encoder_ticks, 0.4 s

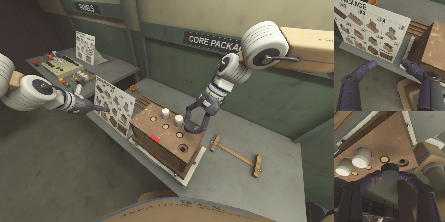R joints 106 34 -95 110 -66 25 -23, 345 -117 328, -12 40 -91, -96 -28 0, 33, tips 0 -23 145, 0 26 146. L joints 118 50 -112 125 -61 -16 -124, 460 262 330, 55 -15 -82, -27 -96 0, 50, tips 0 33 146, 0 -33 146. Torso joints 580. Base. Camera 97 -5 688, 67 -6 -74, -8 -100 0
3259,2437,966,3303,1301,2330,1789,33,0,-23,145,0,26,146,3385,2622,773,3466,1357,1865,638,50,0,33,146,0,-33,146,580,0,0,2048

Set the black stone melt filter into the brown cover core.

3238,2397,967,3299,1316,2316,1781,18,0,5,132,0,-17,124,3385,2622,773,3466,1357,1865,638,50,0,33,146,0,-33,146,580,0,0,2048
